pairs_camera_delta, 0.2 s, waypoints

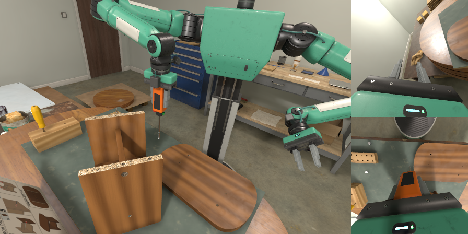R -60 -57 700, -7 84 54, 88 30 -36, 42. L 437 157 598, -22 73 -65, -56 45 70, 40. Base. Camera 772, 6 -85 -53

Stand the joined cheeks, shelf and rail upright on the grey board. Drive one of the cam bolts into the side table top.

R: position x=+36 y=+33 z=-18 rotation rx=-0.3 ry=+0.1 rz=-0.2 grip=-10 | L: position x=+1 y=-1 z=+1 rotation rx=-0.1 ry=+0.1 rz=+0.0 | base forward=+0 left=+0 turn_left=+0.0
